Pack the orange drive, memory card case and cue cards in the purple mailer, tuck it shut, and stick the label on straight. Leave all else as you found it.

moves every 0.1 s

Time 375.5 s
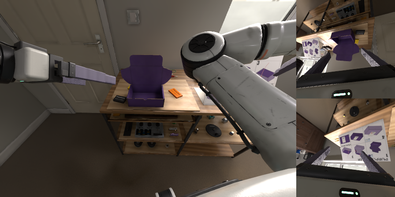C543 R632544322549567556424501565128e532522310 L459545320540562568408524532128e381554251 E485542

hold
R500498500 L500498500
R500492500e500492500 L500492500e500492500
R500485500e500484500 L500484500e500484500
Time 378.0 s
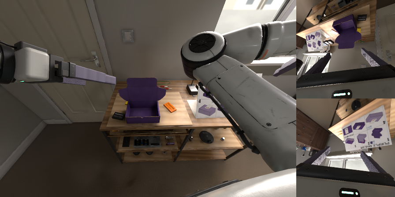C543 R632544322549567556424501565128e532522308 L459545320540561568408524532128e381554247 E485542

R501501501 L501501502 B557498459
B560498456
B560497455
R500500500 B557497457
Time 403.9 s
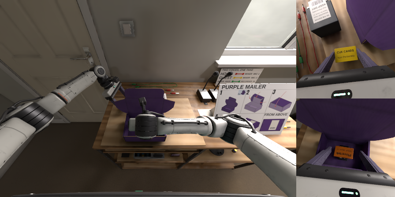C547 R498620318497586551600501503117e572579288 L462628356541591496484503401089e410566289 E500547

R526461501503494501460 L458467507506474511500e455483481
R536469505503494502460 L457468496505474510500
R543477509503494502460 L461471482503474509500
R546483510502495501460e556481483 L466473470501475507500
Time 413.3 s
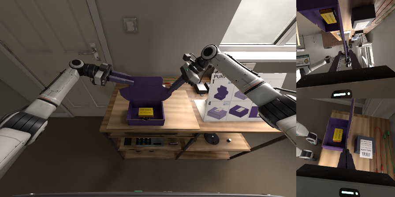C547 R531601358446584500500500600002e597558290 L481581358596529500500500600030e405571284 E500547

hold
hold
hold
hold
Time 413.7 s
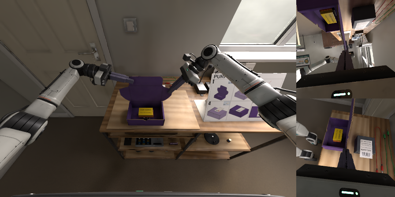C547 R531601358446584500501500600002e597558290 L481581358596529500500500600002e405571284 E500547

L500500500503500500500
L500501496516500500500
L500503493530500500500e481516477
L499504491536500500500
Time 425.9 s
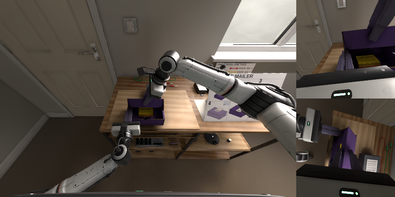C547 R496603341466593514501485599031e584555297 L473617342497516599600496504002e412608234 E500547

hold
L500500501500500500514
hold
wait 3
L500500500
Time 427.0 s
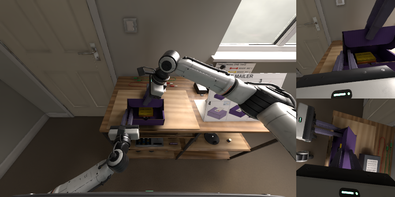C547 R496603341466593514500485599030e584555297 L473616333500524597600496501016e410607231 E500547

L499495470485511502500
L491497479488515502500
R499501500501500500500 L480498487493517501500
R499505498506500500500 L470496493498517500500
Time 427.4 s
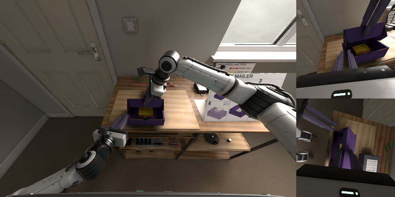C547 R496603341466593516501483599030e584555296 L467614325521538590598498479016e391595229 E500547

R499509495512501500500 L462493496502516499500
R500512492515501500500 L461490500505514498500
R500514492515500500500 L463488504506511498500
R500515492515500500500 L470487505506507498500e481459489
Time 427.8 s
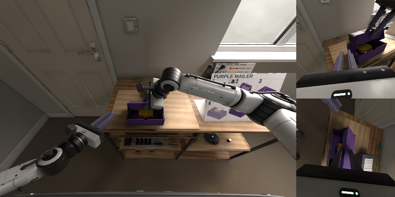C547 R495607338466587536501462592030e589559293 L451610325538531587592498460016e369568224 E500547

R500515493515500500500 L478488505506504497500e491475493
R500516494515500500500 L488493504e496489495
R500516494515500499512
R500516495515500499500 L499500501
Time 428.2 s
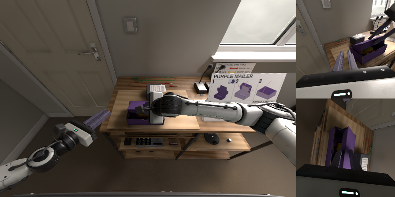C547 R495613334467576556501441581030e592565289 L447607326541526587591497458016e367560222 E500547

R500515496513500500522
R500512494498499500500e502502498
R501507493481499500513e499485508
R501505493470500500500
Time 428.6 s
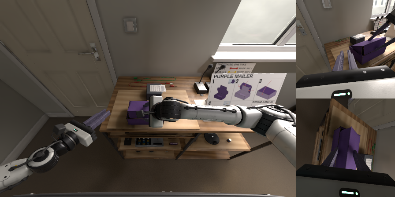C547 R495617332466581548501449586062e593566289 L446607326541526587591497458016e367560222 E500547

R500504492467500500500
R500504491469500500500
R499506490471500501500
R499511492478500501500
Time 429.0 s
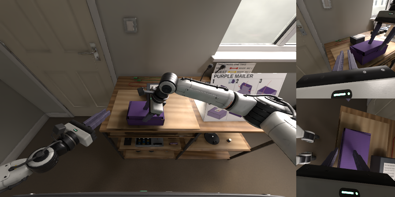C547 R495618328465593508501492600062e588561293 L446607326541526587591497458016e367560222 E500547

R499515496487500500500
R500513498494500500500
R500506498
R500496499499500500500
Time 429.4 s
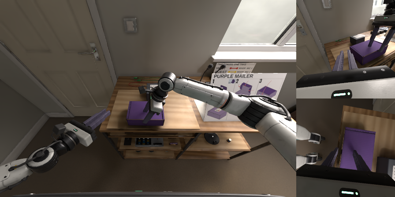C547 R495622328465594501501499600062e586563293 L446607326541526587591497458016e367560222 E500547

R500488499
R500477501
R500471500
R500479500
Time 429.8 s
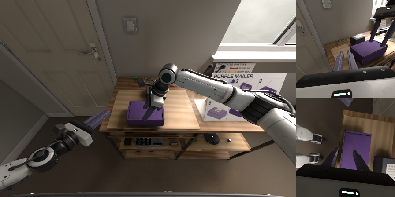C547 R495612327465594500501500600062e586559294 L446607326541526587591497458016e367560222 E500547

hold
hold
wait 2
B501500499
B506500490
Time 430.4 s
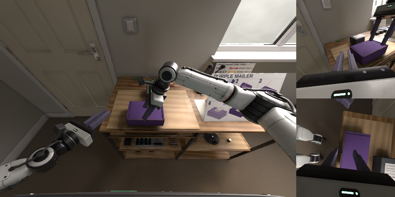C547 R495611327465594500501500600062e585559295 L447607326541526587591497458016e367560221 E500547

B516500474
R502501502 L501501501 B527499457
L502501502 B533498447
B533498448
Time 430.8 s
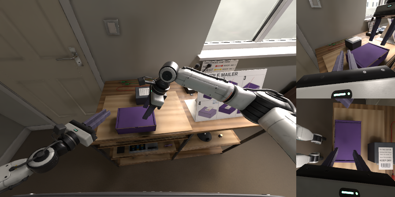C547 R496611327465594500501500600062e584558294 L447607326541526587591497458016e366561217 E500547

B527499457
B516500474
R499499498
L498499498
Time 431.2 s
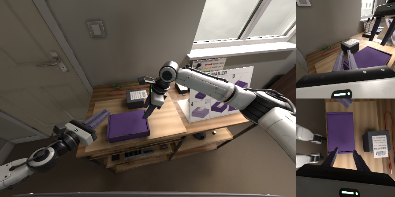C547 R495611327465594500501500600062e586559294 L447607326541526587591497458016e367561222 E500547

hold
hold
R500501501
hold
hold
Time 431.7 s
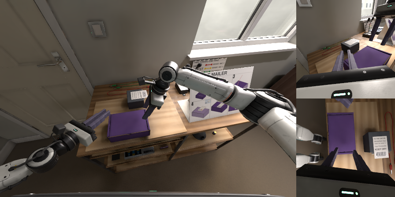C547 R495611327465594500501500600062e586559295 L446607326541526587591497458016e367560222 E500547

hold
hold
Le498493508
Le496488513
Le497489512
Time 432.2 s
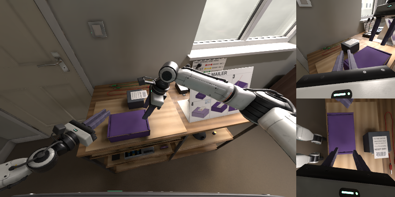C547 R495611327465594500501500600062e586559295 L446607326541526587591497458016e366558224 E500547

Le497491509
Le498491510
Le498492509
Le499493508
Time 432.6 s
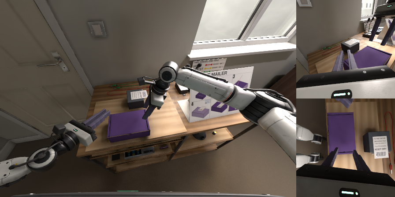C547 R495611327465594500501500600062e586558295 L446607326541526587591497458016e365554229 E500547

hold
Le499494507
hold
Le499493507
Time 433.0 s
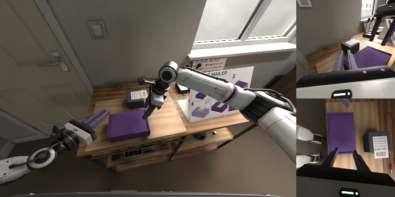C547 R495611327465594500501500600062e586559295 L447607326541526587591497458016e364552231 E500547

L500501499
Le500495506
hold
R503494501500505500460 L503500503500499502528e501501507
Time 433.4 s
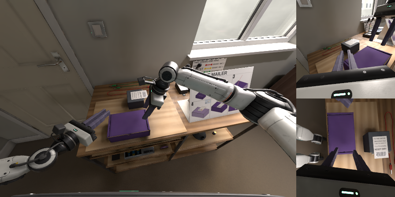C547 R495611327465594500501500600062e586559295 L446607326541526587591497458016e364550234 E500547

R509482502501514500460 L510502507501496505500
R514470504501523501460 L518501514502493510500
R517464505501529501500 L525503518501491514500
R519462505501533501463 L530502521500489518500
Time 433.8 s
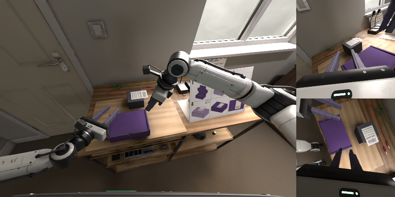C547 R502598329467593515538498592022e592554294 L455608333526530592594513469044e369561244 E500547

R520462505501534501500 L535500523499488521500e546548559
R521463504500534501500 L539498524498488523500e561543565
R521463504500534502500 L541497524497489524500e573535562
R521464504501534502500 L543497522496489524500e581524555
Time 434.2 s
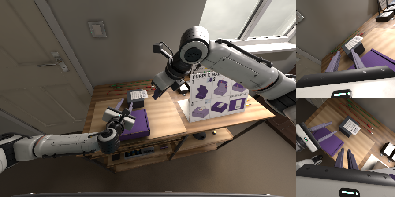C547 R511581331477592531579499561015e595546294 L472607344499537593588544484044e394579270 E500547

R521465504501534501500 L544497520495490523500e585514546
R518469503501531501500e496474504 L545500518494491523500e585505536
R514475502501526502500e499468501 L545505516494492524500e584498526
R510484502501518501500e502473499 L541511516494494525500
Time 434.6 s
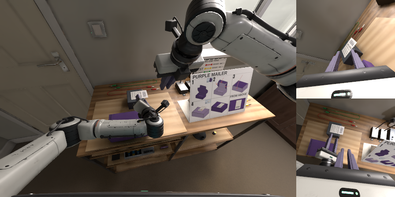C547 R518568332491591541597500523015e594535295 L492608352472539587568573489044e431582286 E500547

R505493501 L534518517495495525500
R500499500500502500500 L526522519495497524500
L518520521497499522500
L510516521498501518500
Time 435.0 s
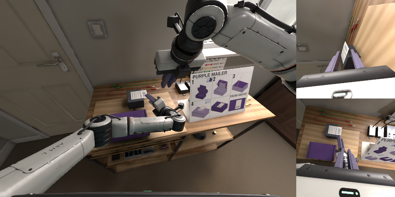C547 R519567332492591541598500518015e594531295 L501616360454531583539591488044e459579286 E500547

L504509514499501509500
L502504506500501502500
hold
L500501500
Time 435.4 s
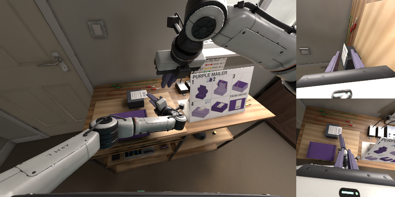C547 R519568332492591541598500519015e594531295 L502617362453529583534593487044e464578285 E500547

L499501502
L495504508500501499500
L492506514
L491506515500501500500
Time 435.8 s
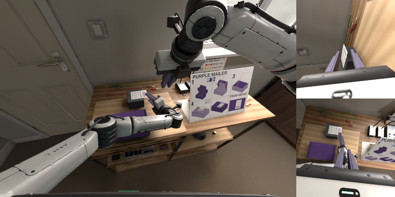C547 R519568332492591541598500519015e594531295 L500619366454529584535593487044e463578286 E500547

L492505513
L493504512
L495503510500500500460
L497502506500500500460
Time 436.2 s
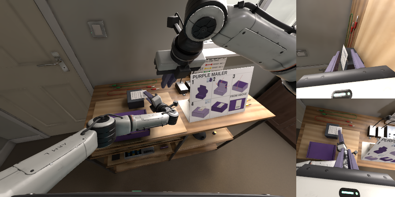C547 R519568332492591541598500519015e594531295 L497621371454529584534593486044e462578286 E500547

L500501502499501499460
hold
L499500500500500500466
hold
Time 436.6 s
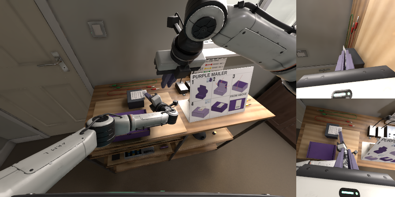C547 R519567332492591541598500519015e594531295 L497620372455529584534593486004e461578287 E500547

hold
hold
hold
hold
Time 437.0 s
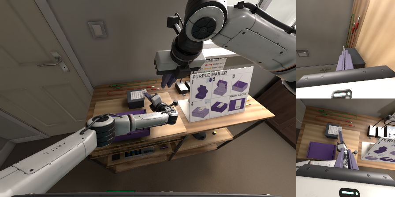C547 R519567332492591541598500519015e594531295 L497619372455528585533593487001e461578287 E500547

L500504500
L500492500
L500478499e489489509
L499470497500503499500e481487513
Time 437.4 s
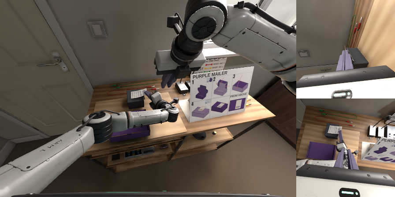C547 R519568332492591541598500519015e594531295 L497613371456529585534593486000e459576288 E500547

L499472495501508499500
L497477494502516498500
L498479491503522498500
L498480487503527498500
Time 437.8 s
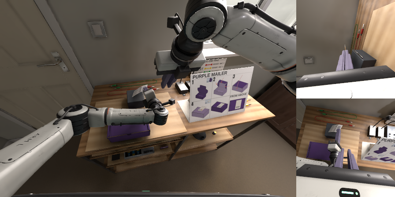C547 R519568332492591541598500519015e594531295 L496603367481527594532593480000e439573293 E500547

L498481482503530497500
L498481477503532497500e424477491
L498483473503533497500e426473483
L498485470502533497500e430473474
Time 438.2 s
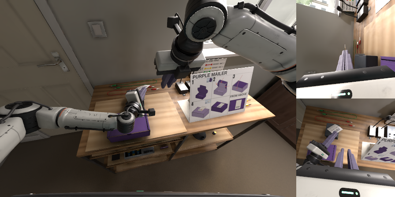C547 R519568332492591541598500519015e594531295 L495595357528523593524592470000e407564289 E500547

L498488468501533497500e435474466
L496493464501533498500e442476460
L493499459501533499500e449482454
R496504500498500499500 L489505459500528500500
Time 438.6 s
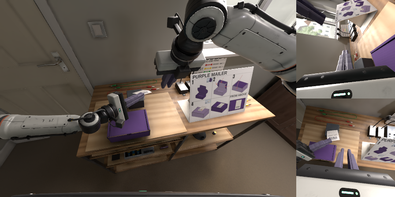C547 R519568332492591541598500519015e594531295 L493592343564521574512592464000e382554272 E500547

R489511499496500498500 L487511464500521501500
R484515498495500498500 L486512469500516502500
R483516498495500498500 L486512475500512502500
R483515497495500498500 L490509482500507502500
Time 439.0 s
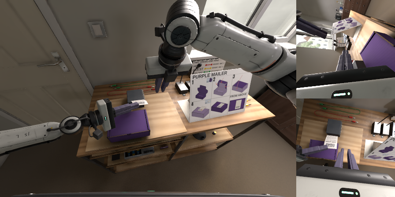C547 R512574331495594534598498519015e587533298 L487597328581523554499592462000e372557255 E500547

R483515497495501498500 L492508487500504502500
R483516498494501499500 L493506489500504501500
R480517498494500499500 L491508488500504501500
R472523496492500498500 L487510484501504502500
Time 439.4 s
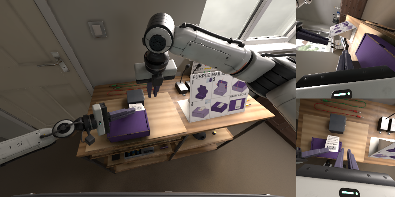C547 R503582330498597525598498518015e578535301 L483600322583525549495592462000e371565243 E500547

R464531495490500497500 L484512478502505502500
R460535496490500498500 L481514476502504504500
R460536497491500499500 L482516477502503505500e496498472
R461537498492500500500 L489518484502502503500e500505478
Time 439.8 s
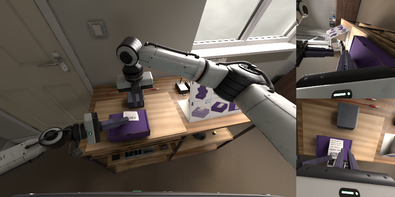C547 R486597329501600509598497518015e559541302 L475607312584529545487593466000e369567230 E500547

R463537499494500501500 L495521490e505512485
R469534500495500502500 L497521495e506514489
R477528500497500502500 L498519495e506513490
R487516500 L498515496e505510492
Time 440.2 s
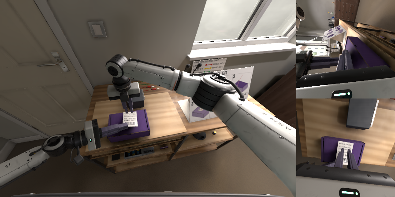C547 R474611328500600502598500518015e545548300 L474615310585528545487593466000e372572224 E500547

R496505500500500501500 L498512497e504507494
L499507498e502503497
Le501501499
hold
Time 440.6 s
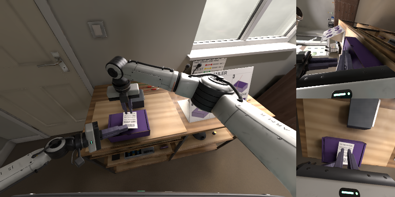C547 R474611328499600502598500518015e544548300 L474618309585528545487593466000e373574222 E500547

hold
R500510501 L502500499500498500500
R499520502 L503500498500497500500
R499523502
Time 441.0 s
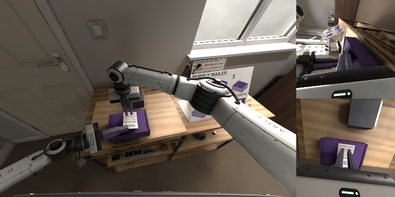C547 R474617329499600502598500518015e544551299 L474618309583528547488593466000e373574222 E500547

R500520502 L500500499500499500500
R500517501
R500513501 L500500500500500500512
hold
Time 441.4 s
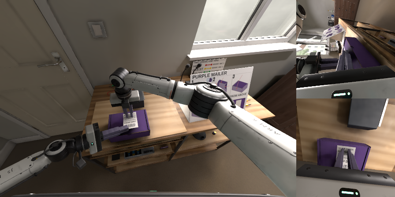C547 R473622329499600502598501519015e543554298 L474618309583528548488593466001e373574222 E500547

R501505501
R501505501 L500500500
L498500499
L490499495
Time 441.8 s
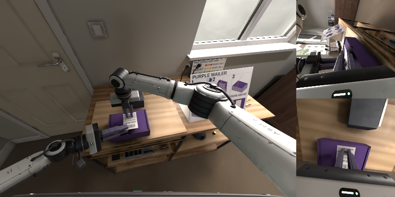C547 R473622329499600502598500519015e543554298 L473617308583528548488593466012e373574222 E500547

L481497490
L477495487
L475495487
L467497487
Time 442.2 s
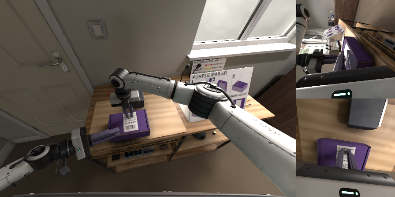C547 R473622329499600502598500519015e543554298 L463615302583529548488593466012e370568213 E500547

R501504501 L459499487e501487470
R501499501e501495501 L453500488e503489469
R501494499 L451500488e505491473
R504493485 L450500487
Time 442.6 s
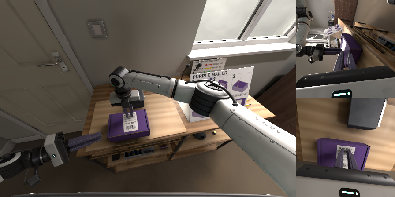C547 R474621328499600502598500518015e543552298 L442615296583529548487593465012e372562200 E500547

R506498471 L453500488500500500528e507498481
R504506478 L471500493e506502488
R501511492
R500508499 L499501501
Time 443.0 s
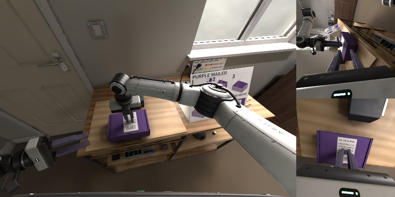C547 R475622321499600502598500518015e548555299 L432615294583529548487593466040e373562194 E500547

hold
R500499501
R501494498
R503493484500499500500 L500500500
